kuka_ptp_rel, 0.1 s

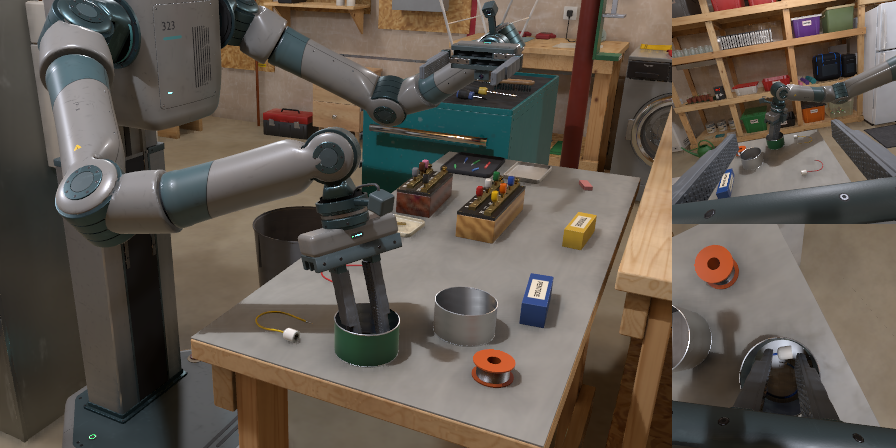R joints 53 39 -39 82 -135 95 56, 748 -409 22, 28 -9 -95, -55 -83 -9, 31. L joints 55 26 -22 79 -63 82 -55, 686 95 306, -5 -99 -12, -100 6 -1, 128. Torso joints 717. Camera 1078 -1156 514, -43 83 -37, 89 46 1

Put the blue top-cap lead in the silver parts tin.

R: PTP_REL {A1 0.02, A2 -0.03, A3 -0.01, A4 -0.06, A5 0.03, A6 0.05, A7 -0.01}
R: GRIP(0.0)
